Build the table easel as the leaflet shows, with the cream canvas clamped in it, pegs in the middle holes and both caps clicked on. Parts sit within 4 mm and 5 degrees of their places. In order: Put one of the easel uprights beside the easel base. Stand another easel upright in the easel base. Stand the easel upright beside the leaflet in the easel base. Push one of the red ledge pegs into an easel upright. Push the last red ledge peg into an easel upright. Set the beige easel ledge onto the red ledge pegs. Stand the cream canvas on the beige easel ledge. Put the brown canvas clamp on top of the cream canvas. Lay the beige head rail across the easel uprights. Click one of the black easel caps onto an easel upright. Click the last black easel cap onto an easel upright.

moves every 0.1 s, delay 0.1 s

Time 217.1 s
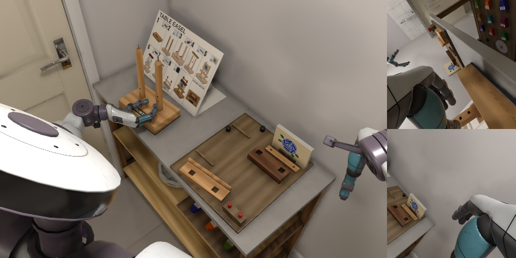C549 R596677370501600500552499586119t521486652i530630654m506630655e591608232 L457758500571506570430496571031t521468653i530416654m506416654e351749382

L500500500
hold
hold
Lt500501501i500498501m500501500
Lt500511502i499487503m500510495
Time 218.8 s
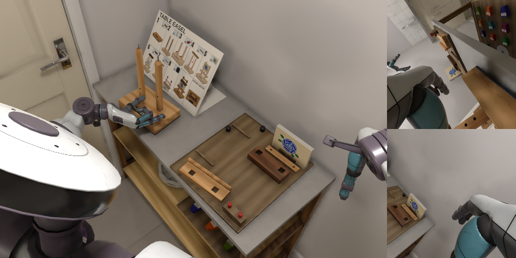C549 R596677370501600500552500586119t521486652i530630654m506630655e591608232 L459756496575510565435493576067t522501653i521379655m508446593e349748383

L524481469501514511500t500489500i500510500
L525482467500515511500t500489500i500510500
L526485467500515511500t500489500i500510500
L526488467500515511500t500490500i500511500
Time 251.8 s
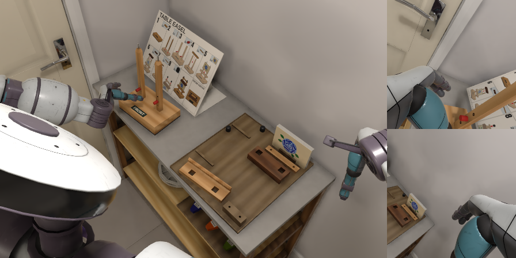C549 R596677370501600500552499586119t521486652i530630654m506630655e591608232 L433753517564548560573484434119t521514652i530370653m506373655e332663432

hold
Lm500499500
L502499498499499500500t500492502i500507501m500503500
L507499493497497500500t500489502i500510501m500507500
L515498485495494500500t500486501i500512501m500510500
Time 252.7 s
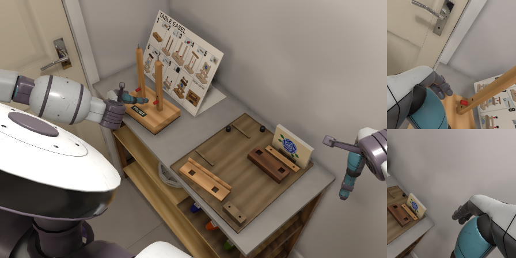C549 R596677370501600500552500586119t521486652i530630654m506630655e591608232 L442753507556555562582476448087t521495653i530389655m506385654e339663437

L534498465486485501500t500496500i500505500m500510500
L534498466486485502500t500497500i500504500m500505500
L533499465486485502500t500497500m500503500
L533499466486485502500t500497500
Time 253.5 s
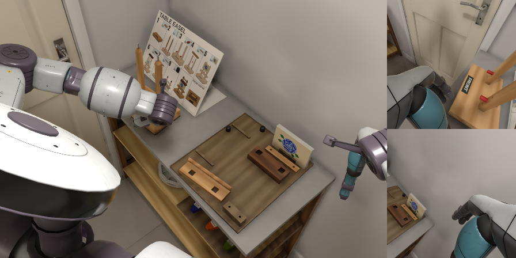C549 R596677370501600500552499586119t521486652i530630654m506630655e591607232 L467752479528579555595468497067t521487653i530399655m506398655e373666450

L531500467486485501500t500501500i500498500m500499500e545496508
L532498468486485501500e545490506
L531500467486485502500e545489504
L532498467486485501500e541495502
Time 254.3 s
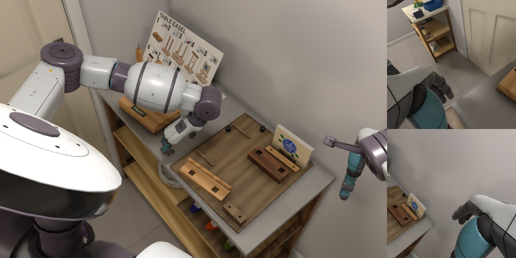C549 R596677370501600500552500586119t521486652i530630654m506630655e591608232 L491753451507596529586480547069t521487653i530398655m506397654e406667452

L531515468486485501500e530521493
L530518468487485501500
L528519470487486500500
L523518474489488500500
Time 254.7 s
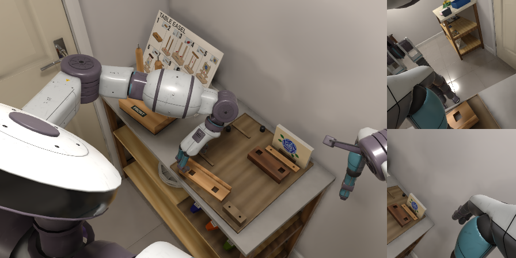C549 R596677370501600500552499586119t521486652i530630654m506630655e591608232 L502759437500599512574492567069t521487653i530398655m506397654e418675449

L517513481492491500500
L511508488495494500500
L505503495
L501502498
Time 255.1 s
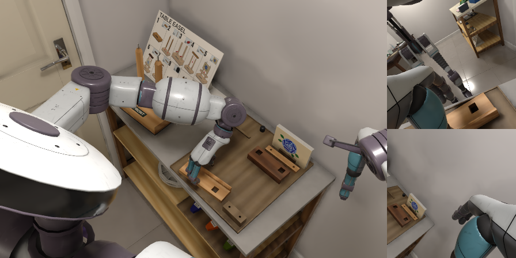C549 R596677370501600500552499586119t521486652i530630654m506630655e591608232 L509764429499600502565500576069t521487653i530398655m506397654e424683446

hold
hold
L499506500
L499512500e501503499
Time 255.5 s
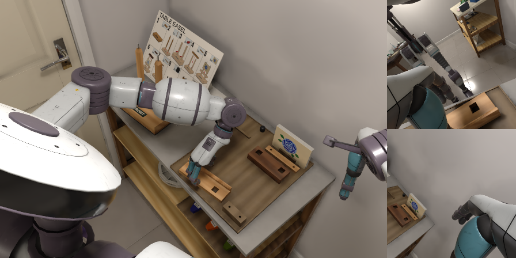C549 R596677370501600500552499586119t521486652i530630654m506630655e591608232 L509764429499600501565499576069t521487653i530398655m506397654e424683446

L500520499e503507497
L501522500e504509496
L500521500499501500500e503510496
L500517500e502507497
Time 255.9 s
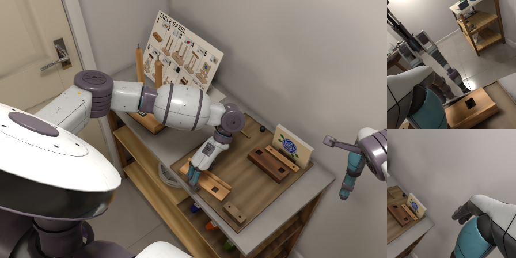C549 R596677370501600500552499586119t521486652i530630654m506630655e591608232 L509772429499600501566500575069t521487653i530398655m506397654e425686445

L500511500500500499500
L500507500
hold
hold
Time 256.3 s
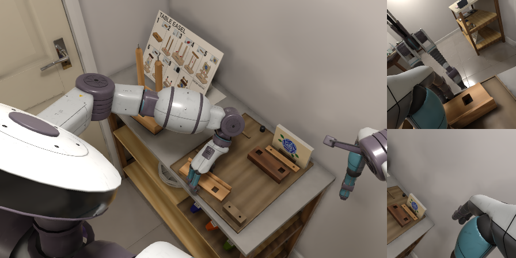C549 R596677370501600500552499586119t521486652i530630654m506630655e591608232 L509776429500600501566500575069t521487653i530398655m506397654e426688444

hold
Lt500497500i500503500m500504500
Lt500495500i500505500m500505500
Lm500505500
Lt500496500i500505500m500505500
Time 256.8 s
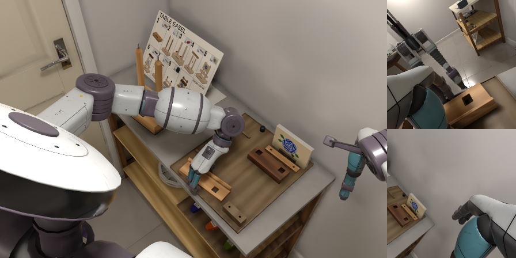C549 R596677370501600500552499586119t521486652i530630654m506630655e591608232 L509776428499600500566500575065t521485654i530398654m506400655e426688444

Lt500496500i500505500m500505500
Lt500501500i500505500m500505500
Lm500501500
Li500505500
Li500505500m500499500
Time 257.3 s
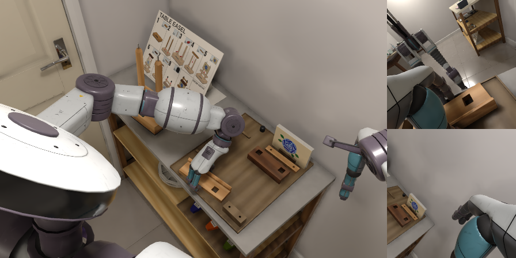C549 R596677370501600500552499586119t521486652i530630654m506630655e591608232 L509776428499600500566500575060t521483654i530400655m506405655e426688444

hold
Li500505500
Li500505500
Lt500495499i500503499m500502499
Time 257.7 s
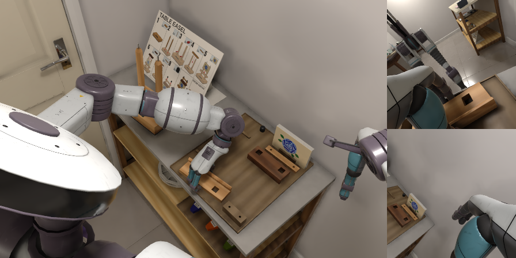C549 R596677370501600500552499586119t521486652i530630654m506630655e591608232 L509776429500600501566500575058t521484654i530405655m506404655e426689444

Lt501484498i500509499m500506499
Lt502473495i500514497m500509498
L500500500t502472495i500517497m500509498
Lt502471494i500520496m501511497
hold
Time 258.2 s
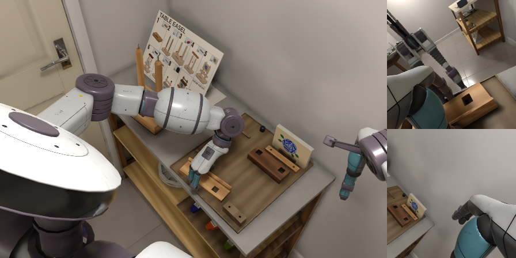C549 R596677370501600500552499586119t521486652i530630654m506630655e591608232 L509776429500600501566499575053t522480653i530407654m505406654e426688444

hold
L500497500i499519496
L500492500
L500482500
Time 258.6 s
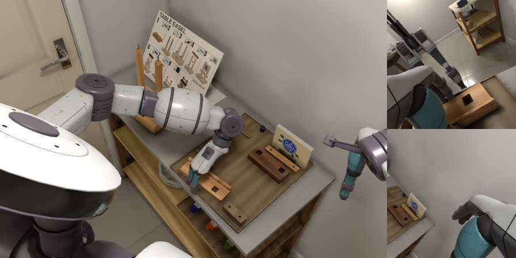C549 R596677370501600500552499586119t521486652i530630654m506630655e591608232 L509776429500600501566500575053t522480653i530407654m506406654e426688444

L499473501500499500500
L498465504500495500500
L496460507500491501500e487481508
L493458513500487501500e482479509
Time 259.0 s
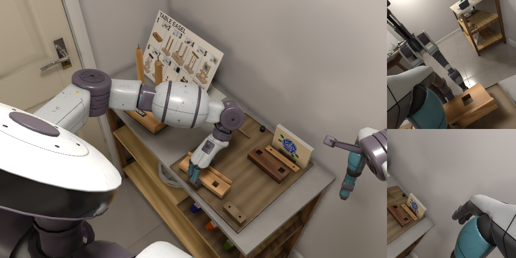C549 R596677370501600500552499586119t521486652i530630654m506630655e591608232 L508766429500600501564499577053t522480653i530407654m506406654e423685446

L492459516500484500500e478480509
L491460518500481500500e474483508
L490460518500480501500e474483507
L491459518500480501500e474483506
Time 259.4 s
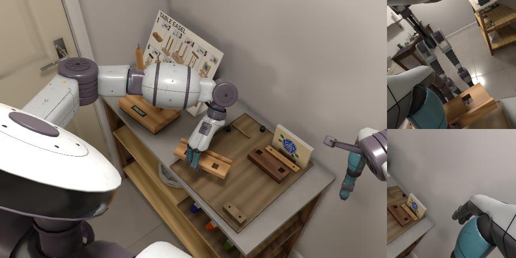C549 R596677370501600500552499586119t521486652i530630654m506630655e591608232 L505748436499600502542499591053t522480653i530407654m506406654e412675450

L491460518500480500500e474483505
L491460518500480500500e474483505
L490459519500480500500e474482504
L490461518499480500500e475483503
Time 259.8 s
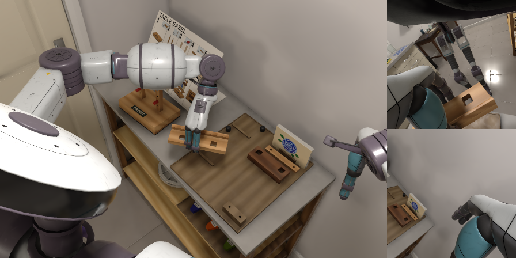C549 R596677370501600500552499586119t521486652i530630654m506630655e591608232 L502733443498600502519498598053t522480653i530407654m506406654e404669452

L491460518500480500500e475482502
L491460518500480500500e476482501
L491460518500480500500e477482500
L491459518500480500500e477482500
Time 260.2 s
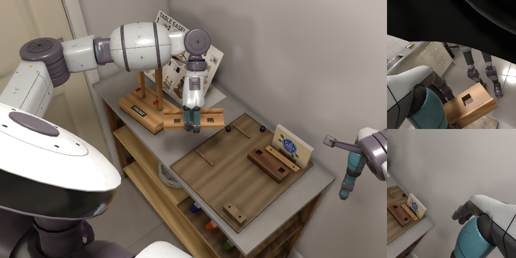C549 R596677370501600500552499586119t521486652i530630654m506630655e591608232 L498715451497600501486498599053t522480653i530407654m506406654e392660453

L490460518500480500500e479482500
L490461518500480501500e478483499
L491459519500480500500e479481498
L491461518501480500500e480482497
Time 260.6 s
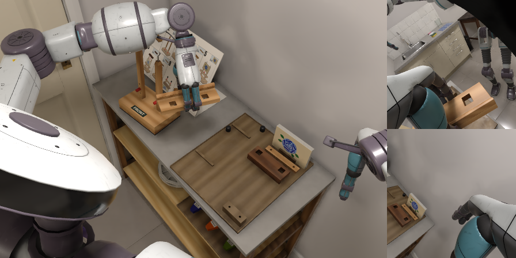C549 R596677370501600500552499586119t521486652i530630654m506630655e591608232 L494701458496600501462498593053t522480653i530407654m506406654e385654453

L490464518501480500500e481484497
L489472518501480500500e480487496
L489481520500480500500e480490496
L489490521500480500500
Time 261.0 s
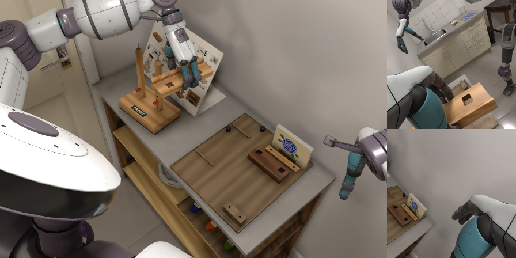C549 R596677370501600500552499586119t521486652i530630654m506630655e591608232 L491686465496600501438497578053t522480653i530407654m506406654e377648452

L488496521500481500500
L488499521501481500500
L488499522501480500500
L488499522501480500500
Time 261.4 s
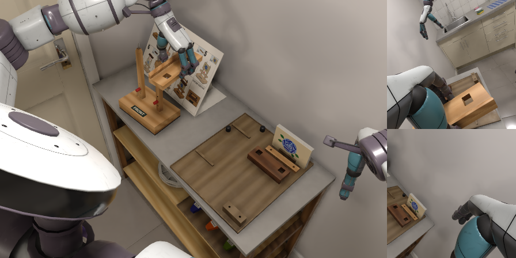C549 R596677370501600500552499586119t521486652i530630654m506630655e591608232 L486684474495600499419496558053t522480653i530407654m506406654e369646450

L487500522501480501500e481495494
L487500521501480501500e481493494
L488500521501480500500
L488499522501480500500
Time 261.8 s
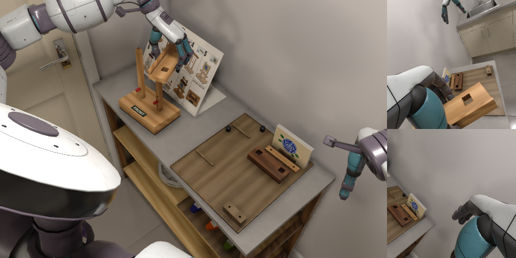C549 R596677370501600500552499586119t521486652i530630654m506630655e591608232 L481684483494600498406495533053t522480653i530407654m506406654e361645448

L488498522501480500500
L488499521501480500500
L488500521501480501500
L488500521501480501500e488494494
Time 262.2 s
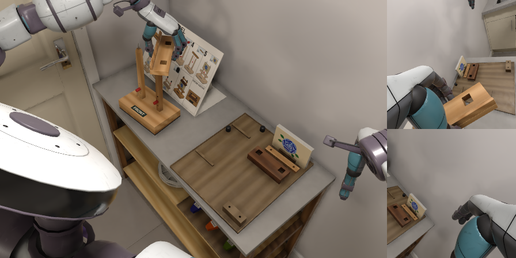C549 R596677370501600500552499586119t521486652i530630654m506630655e591608232 L476684492494600497400494505053t522480653i530407654m506406654e355644445

L488499522501480500500e488493494
L488499521501480500500
L487501521501480501500
L488500521501480501500
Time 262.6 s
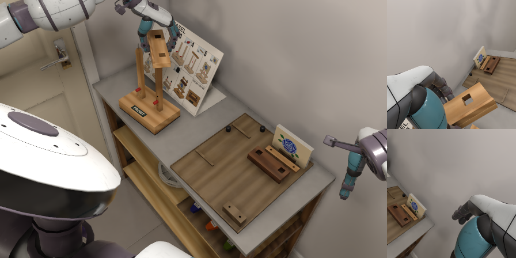C549 R596677370501600500552500586119t521486652i530630654m506630655e591608232 L470684502494600496404493473053t522480653i530407654m506406654e350642443

L488499522502480501500
L488500522501480501500
L488500522501480501500
L488503521501481501500e497495498
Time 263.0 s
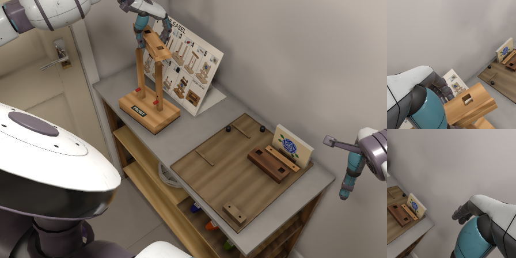C549 R596677370501600500552499586119t521486652i530630654m506630655e591608232 L466684510494600496414493450053t522480653i530407654m506406654e349641443

L488506521502483501500
L489512519501487501500
L491519516501491501500
L494523511
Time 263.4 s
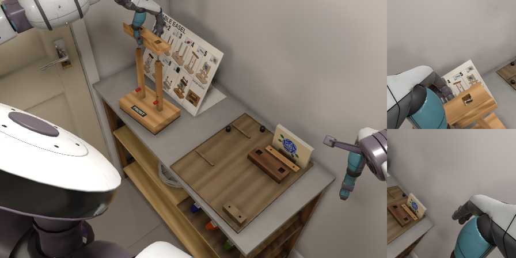C549 R596677370501600500552499586119t521486652i530630654m506630655e591608232 L461686518495600495428493431053t522480653i530407654m506406654e348640442

L496521506
L498515502
L499509499
L500503499
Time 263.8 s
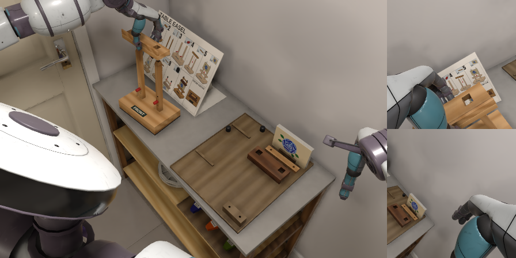C549 R596677370501600500552500586119t521486652i530630654m506630655e591608232 L459695521494600495431493428053t522480653i530407654m506406654e348643442

hold
hold
hold
L501502500500499500500
L501504499
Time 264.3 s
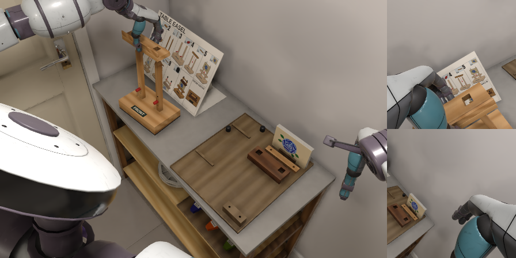C549 R596677370501600500552499586119t521486652i530630654m506630655e591608232 L459696521494600496431493428053t522480653i530407654m506406654e348644442

L501508499501499500500
L501511499501499500500e500500500
L500514499
L500515500
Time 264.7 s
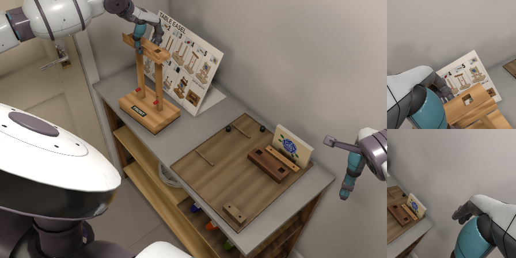C549 R596677370501600500552500586119t521486652i530630654m506630655e591608232 L460699521494600496432493427053t522480653i530407654m506406654e348644442

L499517500
L499517499
L499517499
L499520499
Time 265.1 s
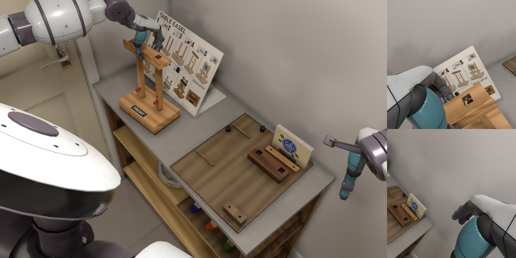C549 R596677370501600500552499586119t521486652i530630654m506630655e591608232 L459705521494600496432493427053t522480653i530407654m506406654e348646442

L499524498
L499528498e499506500
L499532498
L499532499
